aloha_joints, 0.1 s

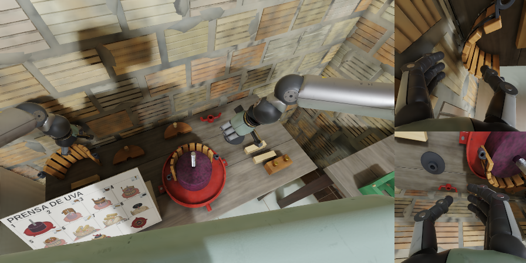R joints 72 59 -92 121 -56 -29 24, 502 -205 269, 37 19 -91, -46 89 0, 28, tips 0 -24 145, 23 22 147, 0 22 147, -23 22 147. L joints 63 55 -88 80 -54 -37 96, 602 474 176, 33 34 -88, -94 23 -26, 71, tips 0 50 145, 23 -39 147, 0 -39 147, -23 -39 147. Torso joints 919. Base. Camera 126 -10 872, 53 -8 -84, -15 -99 0
[1.095, 0.967, -1.540, 1.398, -0.940, -0.649, 1.677, 0.57, 0.000, 0.050, 0.145, 0.023, -0.039, 0.147, 0.000, -0.039, 0.147, -0.023, -0.039, 0.147, 1.258, 1.037, -1.612, 2.114, -0.970, -0.509, 0.415, 0.22, 0.000, -0.024, 0.145, 0.023, 0.022, 0.147, 0.000, 0.022, 0.147, -0.023, 0.022, 0.147, 0.919, 0.000, 0.000, 0.000]

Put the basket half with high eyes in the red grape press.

[1.087, 0.955, -1.550, 1.386, -0.920, -0.664, 1.660, 0.41, 0.000, 0.041, 0.145, 0.023, -0.027, 0.147, 0.000, -0.027, 0.147, -0.023, -0.027, 0.147, 1.258, 1.037, -1.613, 2.115, -0.969, -0.510, 0.415, 0.22, 0.000, -0.024, 0.145, 0.023, 0.021, 0.147, 0.000, 0.022, 0.147, -0.023, 0.023, 0.147, 0.919, 0.000, 0.000, 0.000]
